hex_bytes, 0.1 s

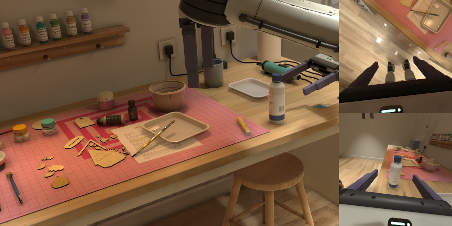R 365 557 1439, -90 25 -36, -37 0 93, 128. L 42 339 1007, 0 100 0, 30 0 95, 128. Camera 678, -4 40 92, 100 9 0

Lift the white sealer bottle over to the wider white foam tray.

7F47FF8BB800800800240800800800800800800000
